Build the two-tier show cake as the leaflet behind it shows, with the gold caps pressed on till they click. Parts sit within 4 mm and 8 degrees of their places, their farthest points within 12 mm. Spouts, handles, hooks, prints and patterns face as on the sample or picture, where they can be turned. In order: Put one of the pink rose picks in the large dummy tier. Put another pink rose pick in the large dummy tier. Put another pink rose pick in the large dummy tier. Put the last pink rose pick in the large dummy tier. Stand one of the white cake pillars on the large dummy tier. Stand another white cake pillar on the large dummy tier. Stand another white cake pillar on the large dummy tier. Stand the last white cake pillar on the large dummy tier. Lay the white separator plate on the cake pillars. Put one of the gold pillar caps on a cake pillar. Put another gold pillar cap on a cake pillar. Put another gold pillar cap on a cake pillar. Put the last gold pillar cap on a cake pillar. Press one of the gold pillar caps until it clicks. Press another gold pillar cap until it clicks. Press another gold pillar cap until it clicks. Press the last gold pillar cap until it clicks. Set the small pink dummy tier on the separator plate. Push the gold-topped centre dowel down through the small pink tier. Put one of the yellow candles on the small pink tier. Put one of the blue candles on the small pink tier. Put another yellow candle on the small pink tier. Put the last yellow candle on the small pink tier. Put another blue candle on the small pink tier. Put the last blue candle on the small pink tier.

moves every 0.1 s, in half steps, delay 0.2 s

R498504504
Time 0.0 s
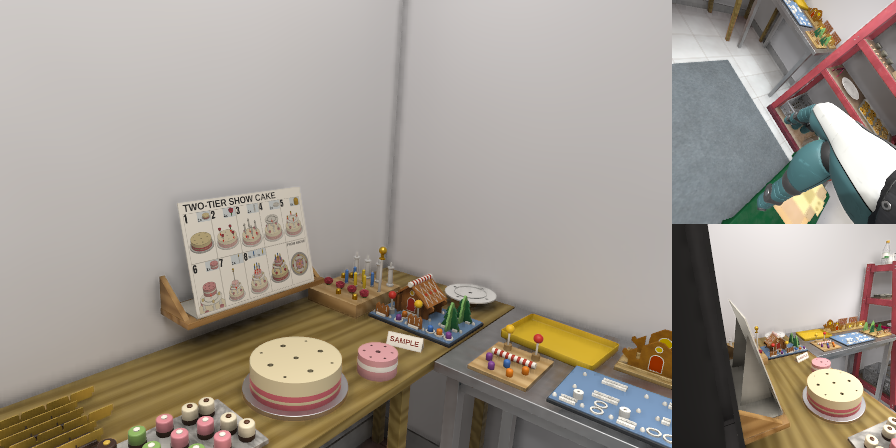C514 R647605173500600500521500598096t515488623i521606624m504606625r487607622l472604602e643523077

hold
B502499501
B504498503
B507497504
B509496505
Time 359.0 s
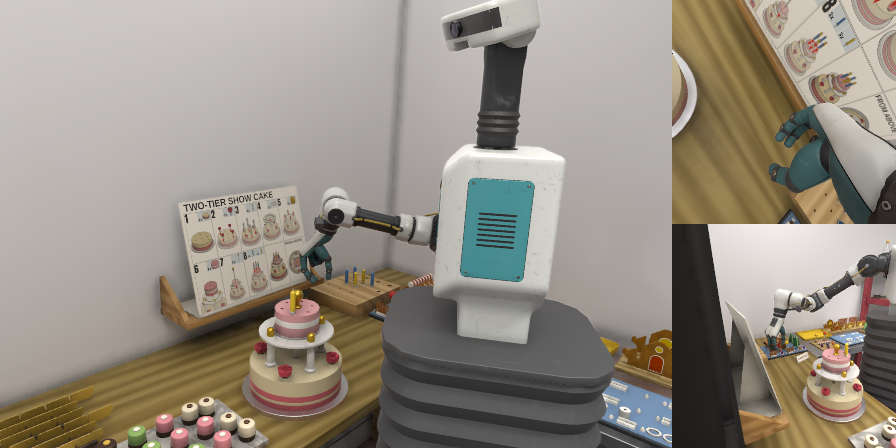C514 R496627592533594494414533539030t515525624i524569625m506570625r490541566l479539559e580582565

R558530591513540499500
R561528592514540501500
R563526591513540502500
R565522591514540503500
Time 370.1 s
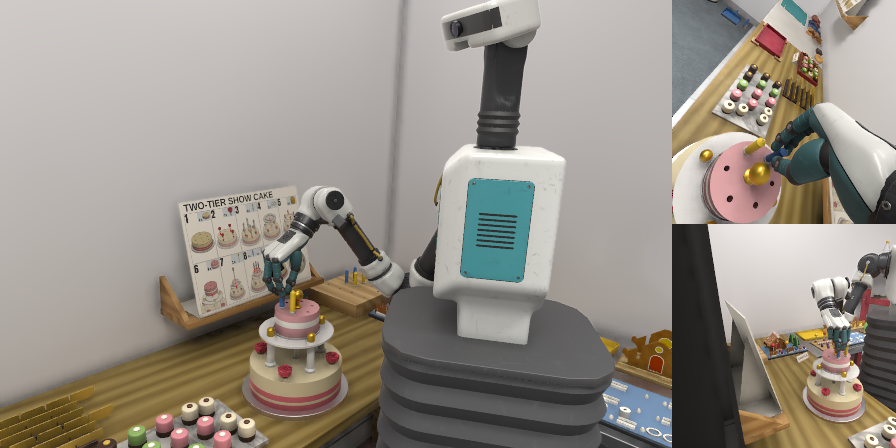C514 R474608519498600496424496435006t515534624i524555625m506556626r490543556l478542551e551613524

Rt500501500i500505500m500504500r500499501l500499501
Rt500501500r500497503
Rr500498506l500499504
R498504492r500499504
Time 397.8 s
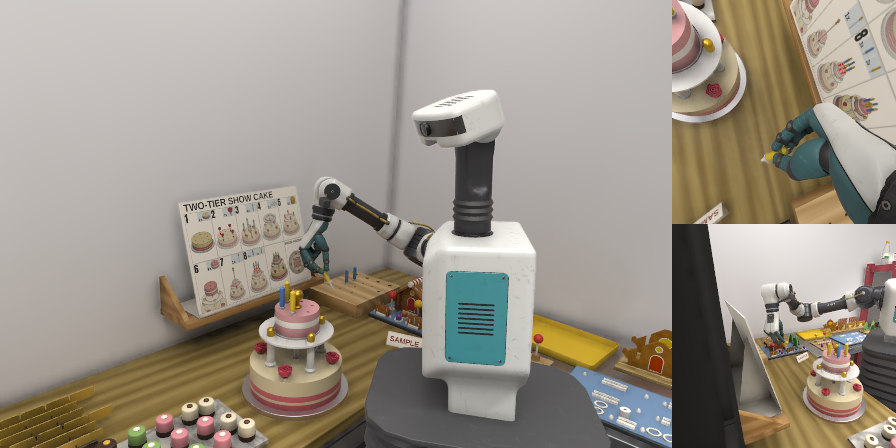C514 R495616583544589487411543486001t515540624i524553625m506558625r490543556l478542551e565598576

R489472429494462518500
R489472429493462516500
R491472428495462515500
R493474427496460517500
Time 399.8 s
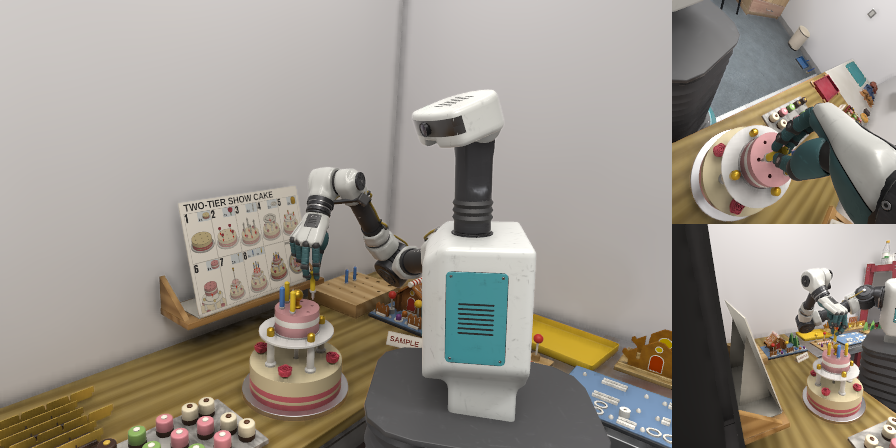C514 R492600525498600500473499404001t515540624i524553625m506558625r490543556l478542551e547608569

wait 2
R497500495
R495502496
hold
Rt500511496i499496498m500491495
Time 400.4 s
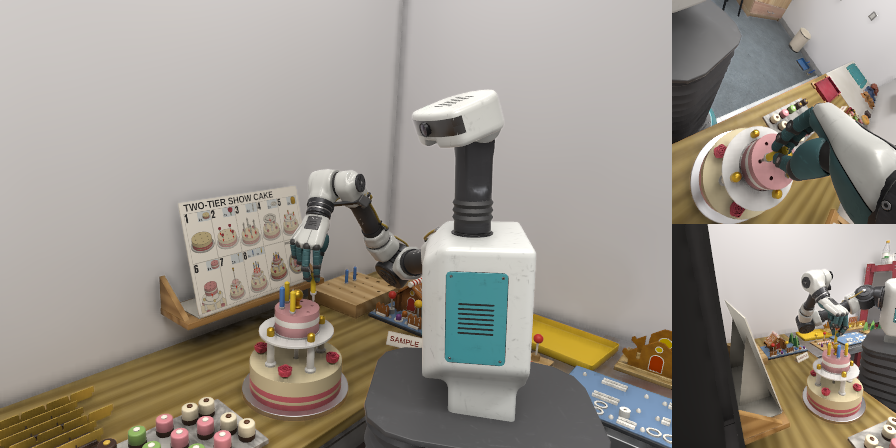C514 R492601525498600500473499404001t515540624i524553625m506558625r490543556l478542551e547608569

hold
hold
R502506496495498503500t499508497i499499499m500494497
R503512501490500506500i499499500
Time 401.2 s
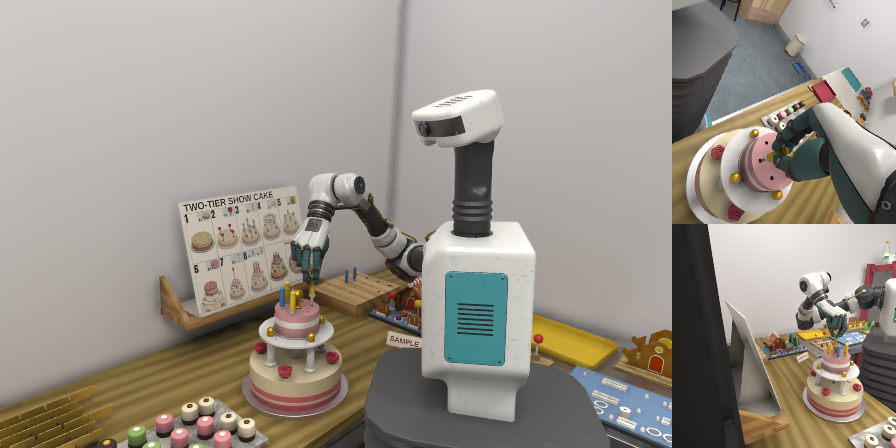C514 R492603526496600495473494404002t514539624i524554625m506558625r490543556l478542551e555604572

R497528495
R500524496t500509497i499497499m500493497
Rt500510497m500492497
R500508496t500511496i499496498m500492496
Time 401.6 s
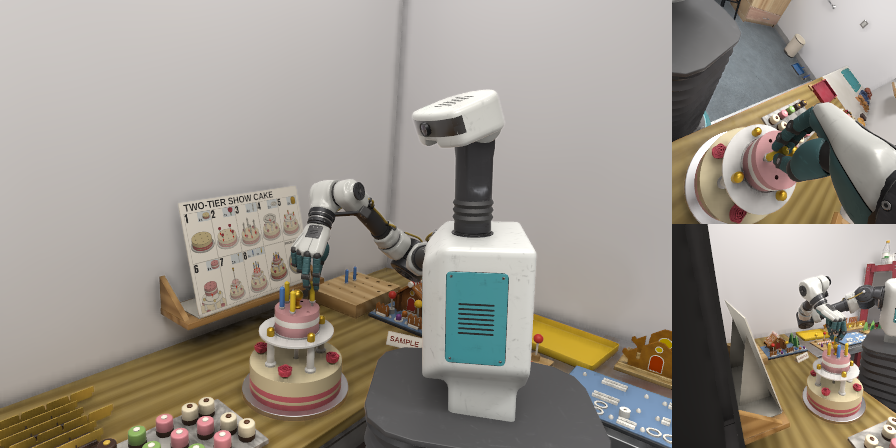C514 R492607525495600495473494404002t514539624i524554625m506558625r490543556l478542551e559604573

hold
hold
Rt500506499i500498500m500496499
R499500494t500500501i500500501m500500501
Rt500498500i500502500m500502500
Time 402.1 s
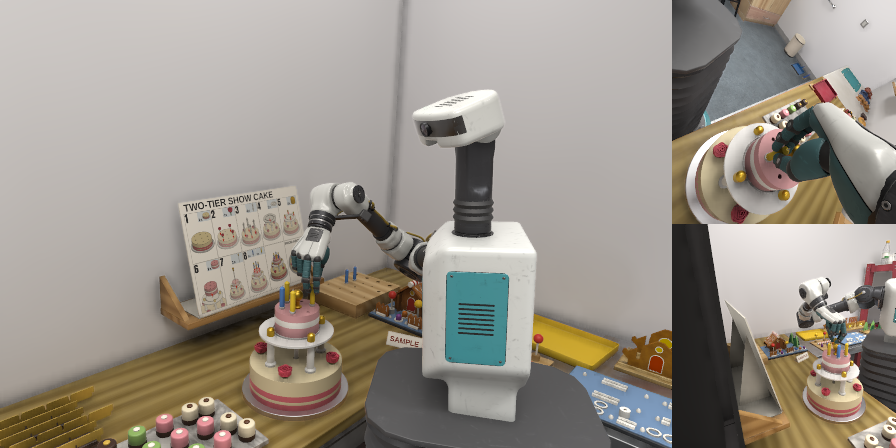C514 R492608525495600495473494404001t514539624i524553625m506558624r490543556l478542551e560604573

Rt500496500i500504500m500504500
Rt500496499i500505499
Ri500504500m500503500
Ri500503500m500499500
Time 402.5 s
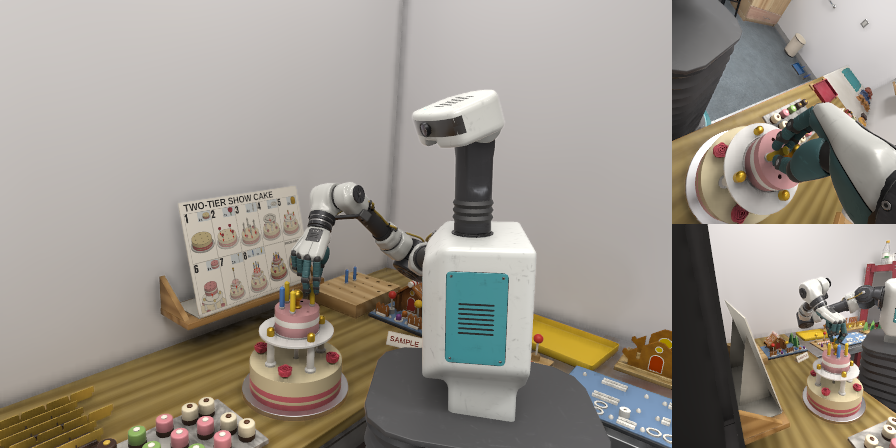C514 R492608525495600495473494404009t514536624i524557625m506562625r490543556l478542551e559605573

R500488496t500490500i500511500m500507500r500498503l500500503
R500466496m500506500r500498506l501498505
R492446510502506499500r500499504l501497506
R483440534505518497500t501496500r500500503l501499503
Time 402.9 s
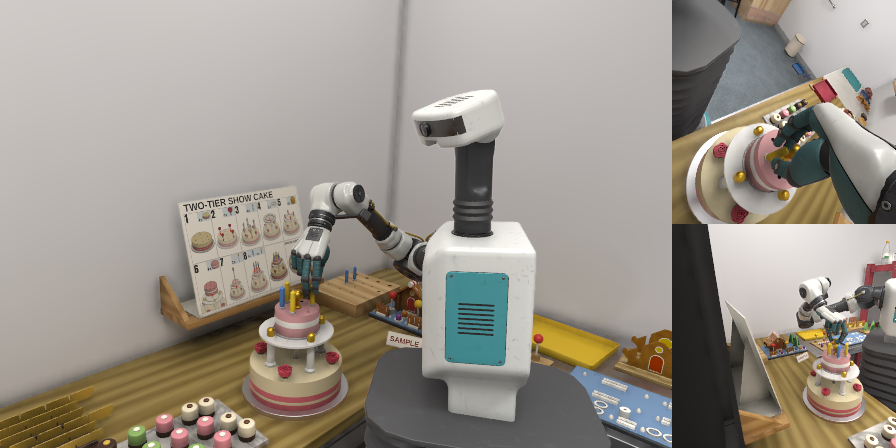C514 R492606525495600495473494404024t514528624i524566625m506567625r490541559l478542554e558604573

R475446558507530496500r500500502l500500502
R472458573510538496500l500500502
R472468581510542496500r500500502
R473474582510544496500r500500502
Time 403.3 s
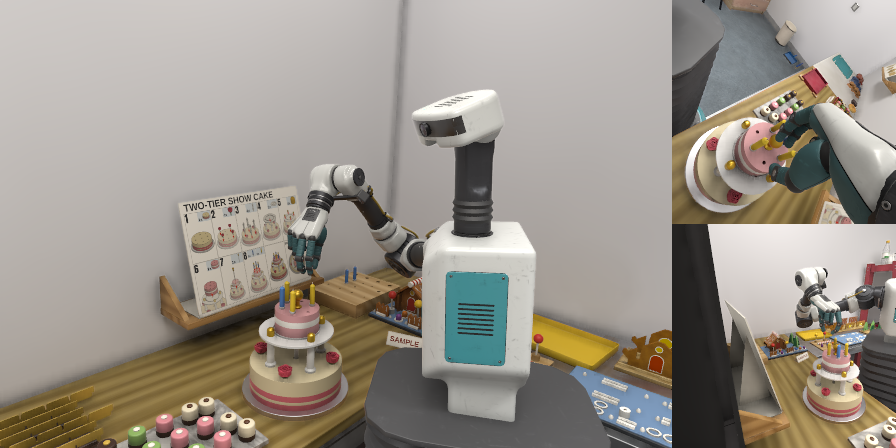C514 R489597533497600498461497408029t515524624i524569625m506569625r490541562l478540557e554601573

R476474583508542498500r500500502l501500501
R480476585508542498500r500500502
R484476585507542500500
R489478585506544499500r500499501l500499501
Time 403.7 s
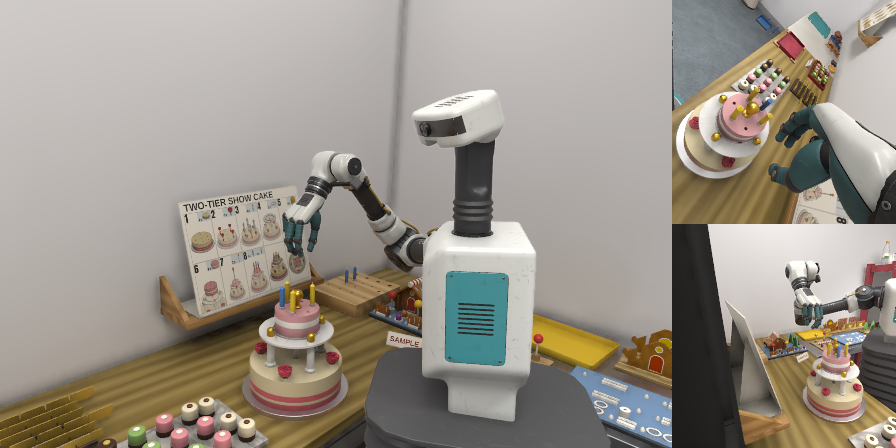C514 R484591550499600504437502422030t515524624i524569625m506569625r490541565l478540559e553598574

R493476584506542499500
R497478584504542500500
R500480584504542500500
R503482585503544501500
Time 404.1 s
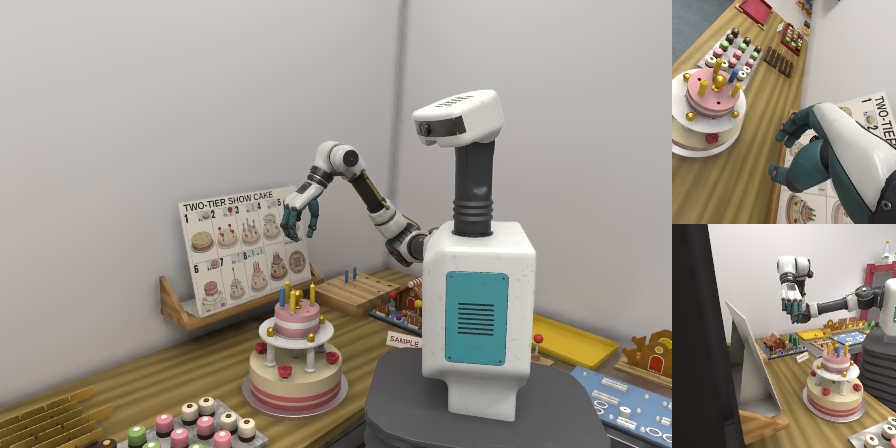C514 R481587567502600507418505443030t515524624i524569625m506569625r490540566l478539560e554595575

R507484585502542499500
R512488584501542497500
R515490582501542497500
R519494580499544498500
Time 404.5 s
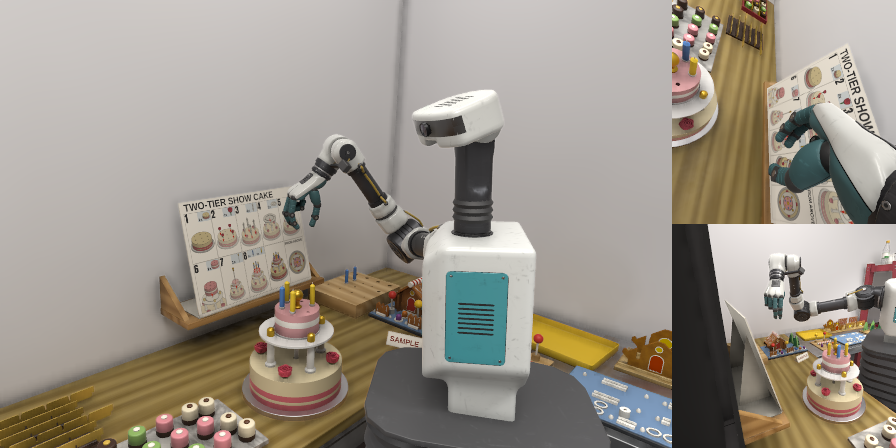C514 R482583586504600507405506471030t515524624i524569625m506569625r490540566l478539560e555591576

R522496578499542498500
R528500577498542497500
R530504575498542497500
R533508573496544498500
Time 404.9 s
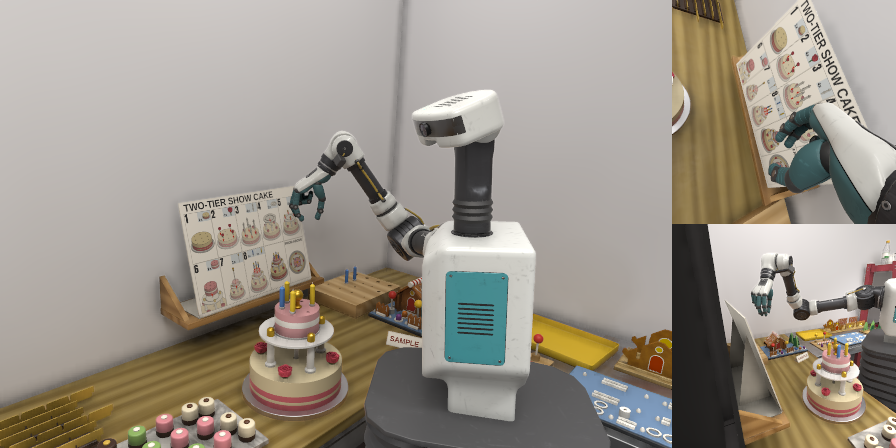C514 R485582600507600504400508495030t515524624i524569625m506569625r490540566l478539560e555590576

R534512571495544496500
R537518569495542496500
R536524567495540496500
R540528565495542496500
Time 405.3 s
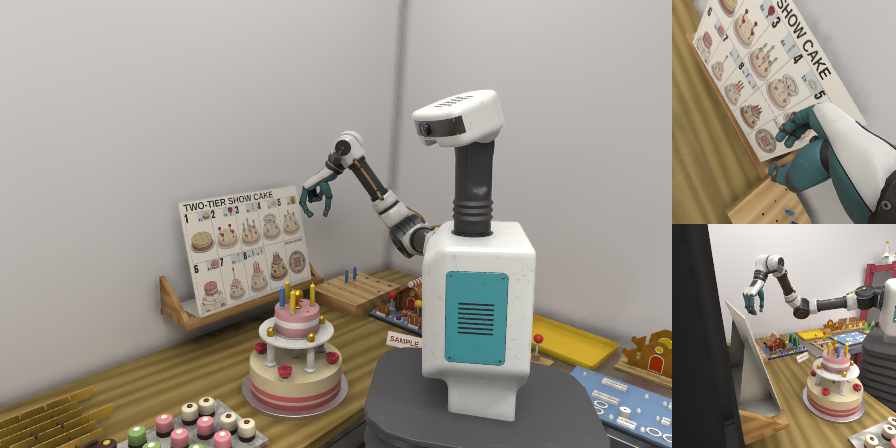C514 R491584617511599497404511526030t515524624i524569625m506569625r490540566l478539560e556589577

R542532561494542494500
R544538560496542493500
R545544557496542493500
R546550556496542493500
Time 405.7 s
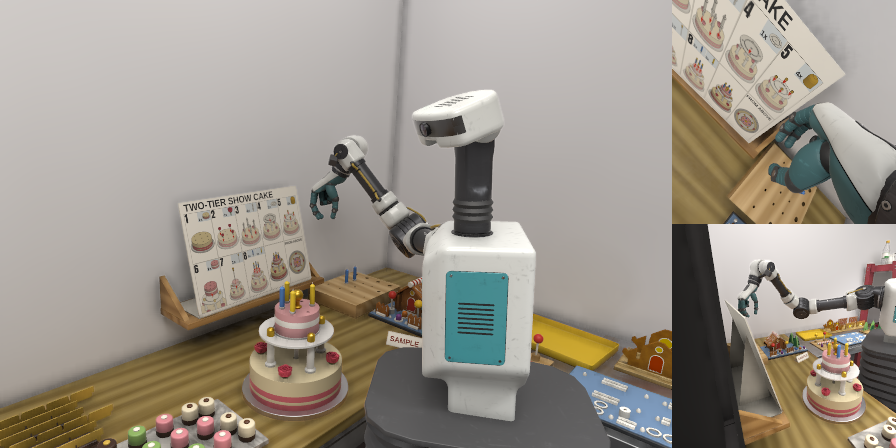C514 R497590630513599490415516550030t515524624i524569625m506569625r490540566l478539560e556588577

R549556552499542494500
R550562551499544494500
R550568551501544494500
R552574550503544493500
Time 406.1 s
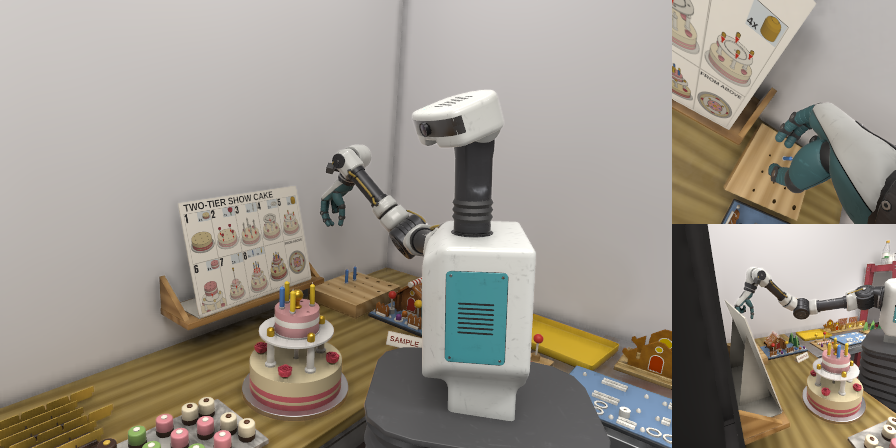C514 R503598640514598484430521568030t515524624i524569625m506569625r490540566l478539560e556589577

R552580550507542493500
R553586552511542495500
R551590553516540499500
R547594553521538504500
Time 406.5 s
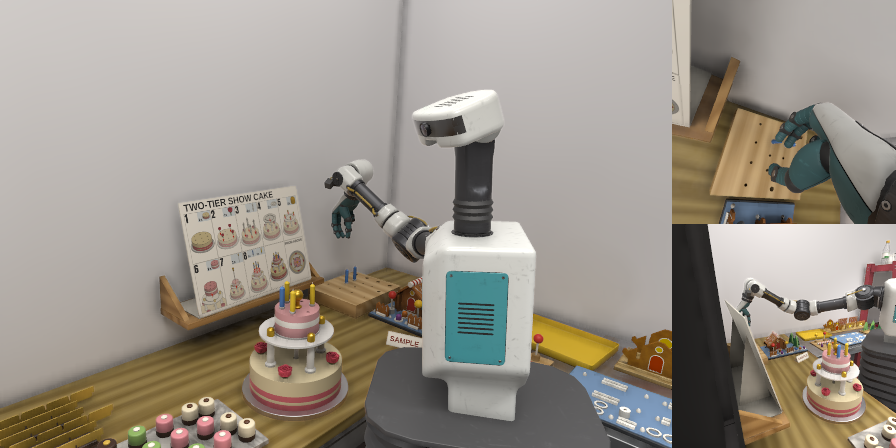C514 R512614654513597482456522587030t515524624i524569625m506569625r490540566l478539560e559592577

R536594551526532508500
R520592544530524514500
R506582529529514517500
R503566512521508515500
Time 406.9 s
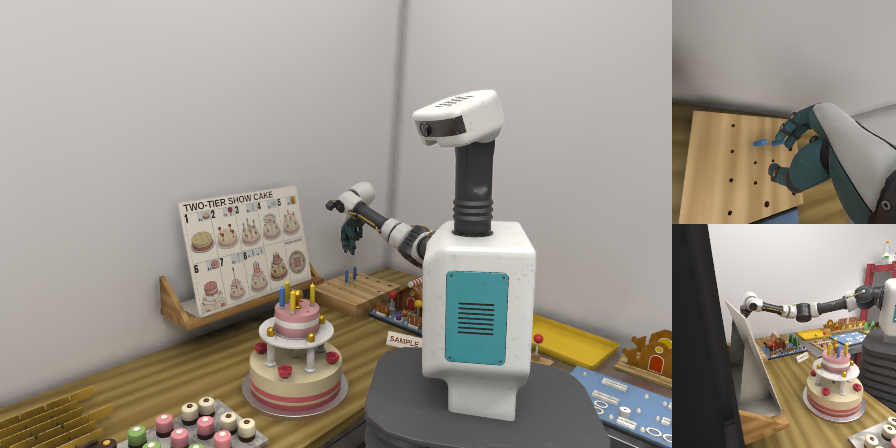C514 R516632667507600494474508596030t515524624i524569625m506569625r490540566l478539560e564598576

R503544498512504512500
R507522489506502506500
hold
hold
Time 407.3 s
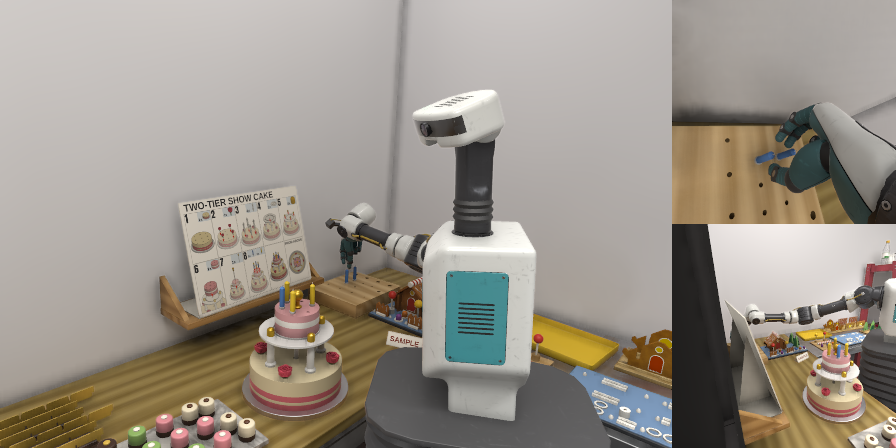C514 R515642671500600502477498597030t515524624i524569625m506569625r490540566l478539560e566601574

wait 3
R516494488
R518494487
hold
hold
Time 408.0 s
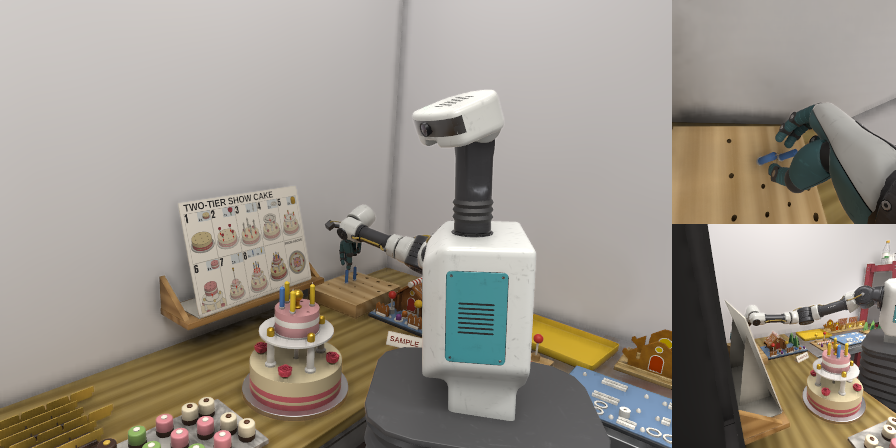C514 R514642671500600503477497597030t515524624i524569625m506569625r490540566l478539560e567602574

hold
R515512486t500504500i500497500m501495500
R514530484
R514536484
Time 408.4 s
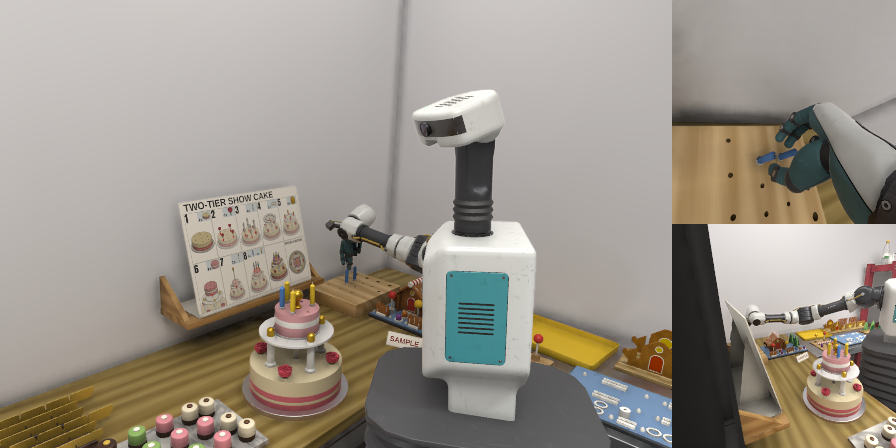C514 R515642671500600503477497597030t515524624i524569625m506569625r490540566l478539560e567602574

R513524487t500504500i500497500m500495500
R513508487i500497500m500495500
Rt500503500i500497500m500495500
R515496486t500503500i500497500m500495500
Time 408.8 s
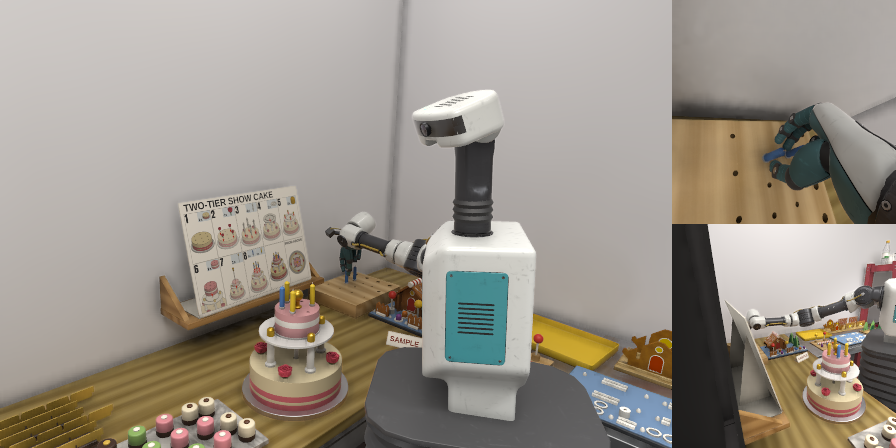C514 R515648671500600503477497597020t515529624i524565625m507563625r490540566l478539560e566604573

Rt500503500i500497500m500495500
Rt500503500i500497500m500495500
Rt499504500i500497500m500495500
Ri500496500m500495500
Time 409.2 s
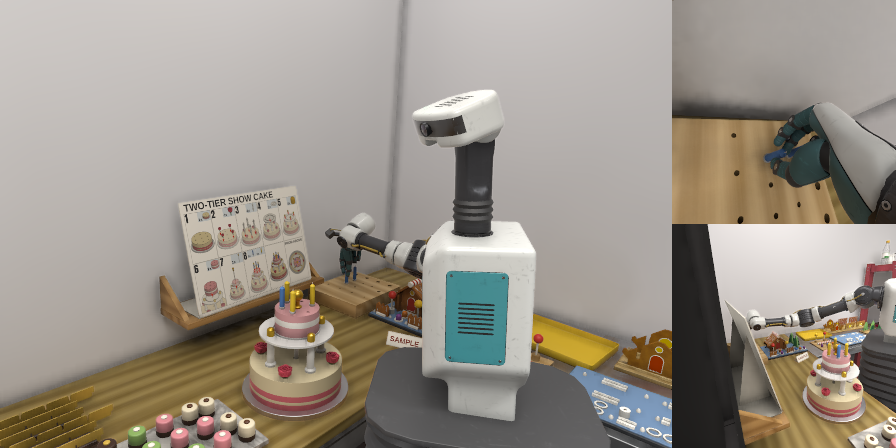C514 R514649670500600503477497597011t516533624i524561625m507556625r490540566l478539560e566605573

Rt499499500m500500499
Rt500503499i500501500m499498498
R515484486t501508497i499500499m499496497r500501498l501501498
R515466486t501511497i499498499m499494498r500500497
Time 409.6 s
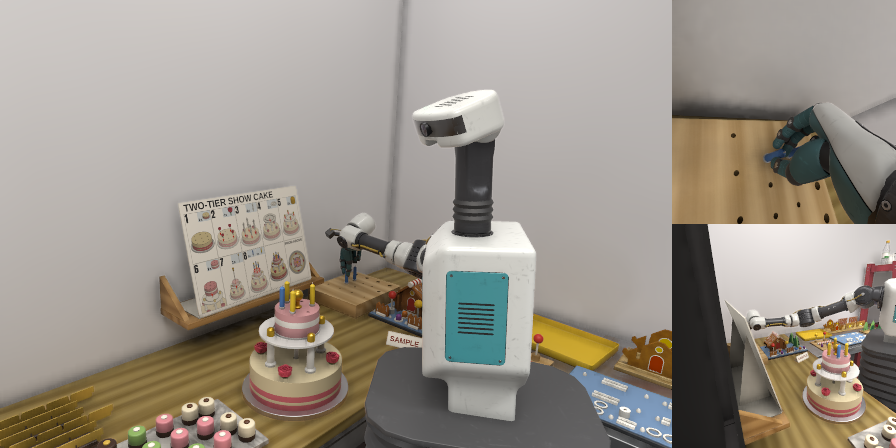C514 R515649671500600503477497597007t515533624i524558625m507554625r490540566l478539560e566605573

R519450481499500498500t500505499i499498500m500497500l501500497
R524446471495500491500t500504499i499496499m500498500r500500497l501500497
R532458457490498483500t500504499i499494498r500500497
R536478440483496475500t500505499l501500498
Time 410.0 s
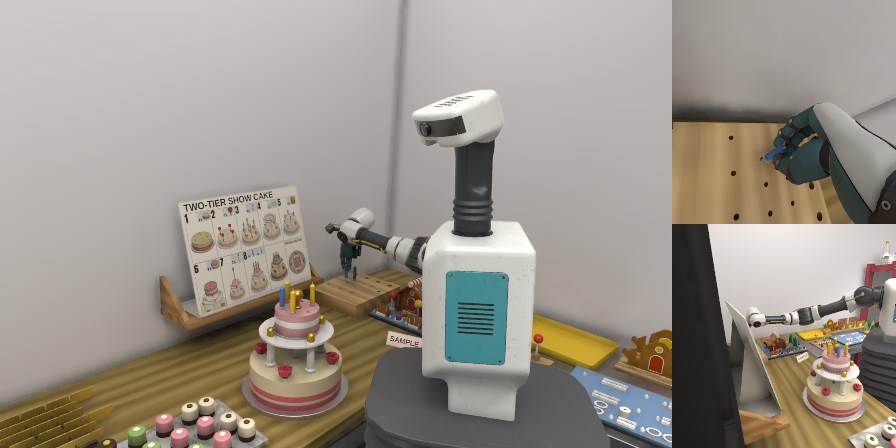C514 R515642669502600501476500597002t515538623i523560625m506550624r490540563l479539557e568601574

R537494430477492470500t501507498i499494498m500499499r500500497l500500498
R533498423474488469500t501508497m500498499l500500498
R525492419475482471500t501510497i499493498r500501497l500500498
R518484414475478475500t501509497l500501498
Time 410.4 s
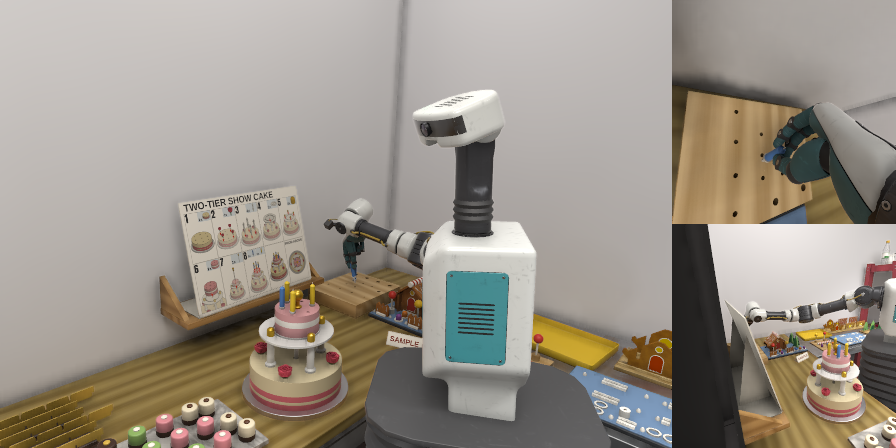C514 R520640661518598490474514595001t515538624i523559625m506549624r490540560l479539555e569600575

R510476414477476479500r500501498
R501470415478472483500i498492497r500501498l500501498
R493466415480468486500t502509497l500501499
R483462419480464491500
